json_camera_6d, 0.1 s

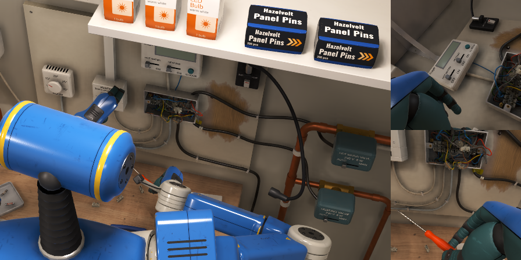R -107 151 1722, -52 33 79, 53 -60 60, 0, tips 16 37 124, 16 57 125, 7 45 63. L -205 -80 1681, 21 -32 93, -60 71 38, 14, tips 15 -26 124, 15 -68 126, 6 -43 74. Camera 1515, 6 -70 -71
{"right": {"position": [-0.107, 0.151, 1.722], "rotation": [-0.666, -0.733, -0.137, 0.532, -0.596, 0.601], "gripper": 0.000, "thumb": [0.016, 0.037, 0.124], "index": [0.016, 0.057, 0.125], "middle": [0.007, 0.045, 0.063]}, "left": {"position": [-0.205, -0.080, 1.681], "rotation": [0.772, 0.635, 0.043, -0.601, 0.705, 0.375], "gripper": 0.014, "thumb": [0.015, -0.026, 0.124], "index": [0.015, -0.068, 0.126], "middle": [0.006, -0.043, 0.074]}}

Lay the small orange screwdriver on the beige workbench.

{"right": {"position": [-0.104, 0.161, 1.727], "rotation": [-0.763, -0.634, -0.128, 0.504, -0.707, 0.495], "gripper": 0.000, "thumb": [0.019, 0.055, 0.118], "index": [0.019, 0.040, 0.118], "middle": [0.007, 0.045, 0.063]}, "left": {"position": [-0.207, -0.086, 1.681], "rotation": [0.803, 0.580, 0.138, -0.588, 0.731, 0.346], "gripper": 0.014, "thumb": [0.015, -0.026, 0.124], "index": [0.015, -0.067, 0.126], "middle": [0.006, -0.043, 0.074]}}
